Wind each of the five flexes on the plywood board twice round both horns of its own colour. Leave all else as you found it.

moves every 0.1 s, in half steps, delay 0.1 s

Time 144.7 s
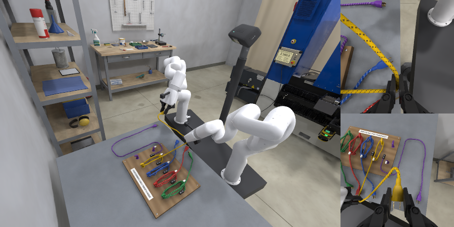C534 R500654489464583458424500565023e528616621 L542699471465580549580499559006e613590391

R430476545500526500500e531502509 L405496581
R412470541498532504500e538490501 L381494577502498502500
R417470531496528506500e533486495 L387488561502494502500
R447480516496516504500 L423490532
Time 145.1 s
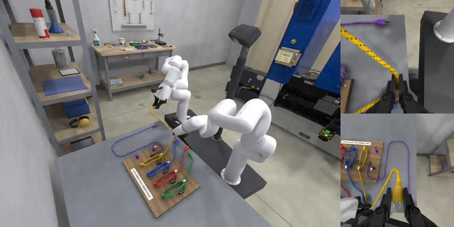C534 R484648497456582465438500578023e535615621 L521699485465579549580499560006e594590405

R476488504498508506500 L461490515500498504500
R482492501 L473492508502498504500
R484492501498504504500 L473492508502496502500
R482492503498504502500 L473494506
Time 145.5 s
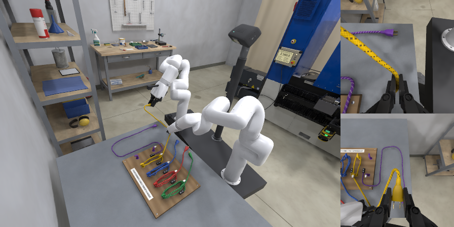C534 R479646498452581466441500581023e536614621 L515698487463579549579500561006e592591408

R484492503498504502500 L471492508
R484494501498504502500 L471492506500498502500
R484494501498504504500 L471492506
R484494501498504504500 L474494504500498500500
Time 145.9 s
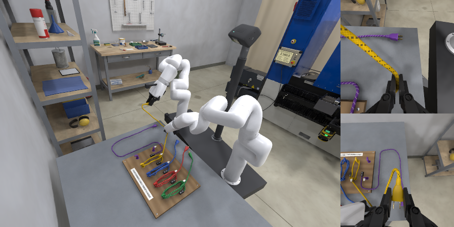C534 R476645498450580466444500583023e536613620 L510697488462579548578500562006e590591411

R484492503498504504500 L474492504500496500500
R484492503498504502500 L471492506
R484492501498504502500 L471492506500498502500e483508487
R470482498498506504500 L458486501500496502500e478510476
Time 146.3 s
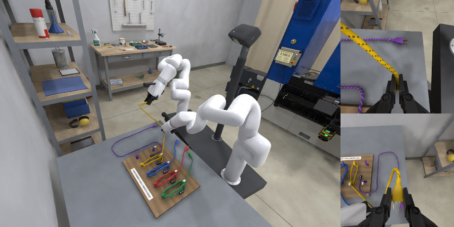C534 R473643498448578466446500584023e537612619 L504695488461579547577500564006e589592412

R440454493495510510500 L427464486502490500500e478512474
R417424489493512511500 L397432464504484500500e488508469
R423404486495510508500 L405398438502482498500e521494464
R449396486498506504500 L436380421500482500500
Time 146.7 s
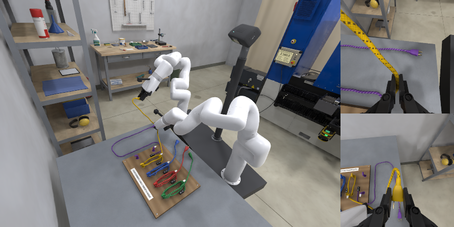C534 R459630496442574468452500588023e535605612 L487683481456579543570500572006e589592407

R479398488 L457374408502480502500
R499408490500500502500e496480474 L463388391504478502500
R522426482500494502500e500484480 L468406375504476502500
R532450473500490500500 L467430365502474502500
